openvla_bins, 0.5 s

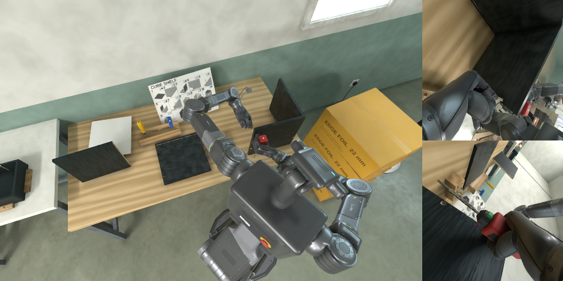R 255 -17 1220, -19 -84 50, -98 18 -8, 0, tips 16 38 119, 20 51 122, 5 44 120, -12 47 120, -28 61 109. L 224 -71 1240, 26 84 -47, -49 -30 -82, 0, tips 21 -44 80, 17 -46 124, 6 -44 74, -10 -40 66, -22 -38 60. Base. Camera 2033, -2 -51 -86

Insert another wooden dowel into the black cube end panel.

126 124 131 128 128 128 0 128 128 128 128 128 128 128 128 128 128 130 129 128 126 128 131 136 123 128 127 129 0 128 128 128 128 129 128 128 128 128 128 128 128 128 128 128 128 128 128
